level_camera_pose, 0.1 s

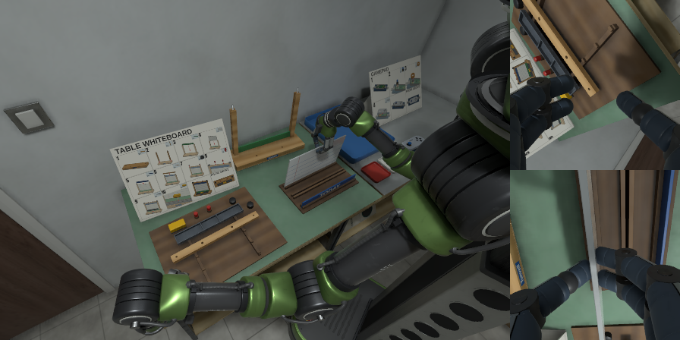R 267 695 769, -3 100 4, 52 5 -85, 0, tips 0 -9 144, 12 7 146, -12 7 146. L -195 695 224, 10 79 61, -29 61 -74, 37, tips 0 28 145, 12 -27 146, -12 -27 146. Base. Camera 874, 1 73 68, 100 -1 0
R567674442497600504552505415000t500500500i500500500m500500500 L451674306510579561471561426037t500500500i500500500m500500500 B500500500

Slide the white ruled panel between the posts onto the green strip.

R567668442497600504552505415000t500520489i500483492m500484492 L451674306510579561471561426038
